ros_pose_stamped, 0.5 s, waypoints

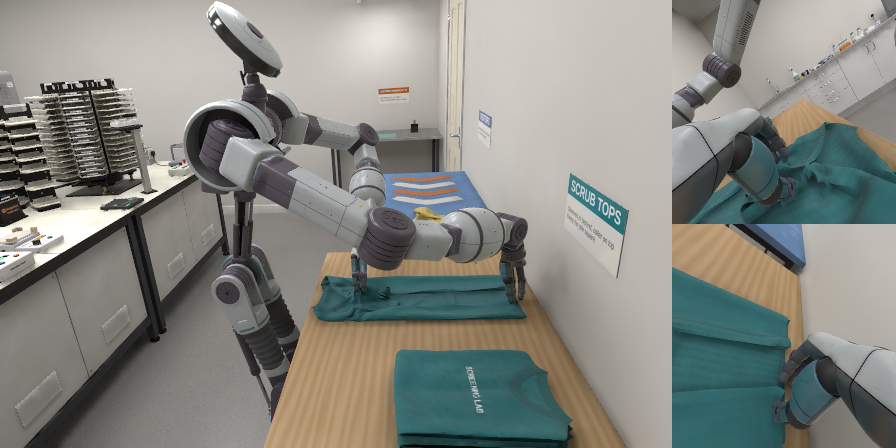R 806 -57 38, 5 -29 -96, 44 86 -24, 34, tips 21 30 153, 30 85 155, 6 85 155. L 324 -17 55, 0 -43 -90, 0 90 -43, 35, tips 22 -31 153, 29 -86 154, 6 -86 154. Base. Camera 436 -1324 763, -13 93 -35, 99 11 -7
right_pose: {position: {x: 0.8055, y: -0.0572, z: 0.0378}, orientation: {x: 0.223, y: 0.963, z: -0.137, w: 0.058}}
right_gripper: {position: 0.0344}
right_thumb: {thumb_x: 0.0214, thumb_y: 0.0305, thumb_z: 0.1532}
right_index: {index_x: 0.0299, index_y: 0.0853, index_z: 0.1547}
right_middle: {middle_x: 0.0056, middle_y: 0.0853, middle_z: 0.1547}
left_pose: {position: {x: 0.3243, y: -0.0166, z: 0.0551}, orientation: {x: 0.001, y: 0.975, z: -0.222, w: 0.001}}
left_gripper: {position: 0.0347}
left_thumb: {thumb_x: 0.0217, thumb_y: -0.0306, thumb_z: 0.1531}
left_index: {index_x: 0.0295, index_y: -0.0858, index_z: 0.1541}
left_middle: {middle_x: 0.0060, middle_y: -0.0857, middle_z: 0.1544}
base: {forward: 0.0000, left: 0.0000, turn_left: 0.000}

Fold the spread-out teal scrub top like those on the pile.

right_pose: {position: {x: 0.7731, y: -0.0642, z: 0.1393}, orientation: {x: 0.217, y: 0.974, z: -0.046, w: 0.036}}
right_gripper: {position: 0.0342}
right_thumb: {thumb_x: 0.0212, thumb_y: 0.0302, thumb_z: 0.1534}
right_index: {index_x: 0.0298, index_y: 0.0858, index_z: 0.1545}
right_middle: {middle_x: 0.0063, middle_y: 0.0855, middle_z: 0.1539}
left_pose: {position: {x: 0.3384, y: 0.0513, z: 0.1466}, orientation: {x: -0.015, y: 0.991, z: -0.134, w: 0.002}}
left_gripper: {position: 0.0346}
left_thumb: {thumb_x: 0.0216, thumb_y: -0.0308, thumb_z: 0.1532}
left_index: {index_x: 0.0295, index_y: -0.0856, index_z: 0.1541}
left_middle: {middle_x: 0.0060, middle_y: -0.0856, middle_z: 0.1544}
base: {forward: -0.0001, left: 0.0000, turn_left: 0.000}
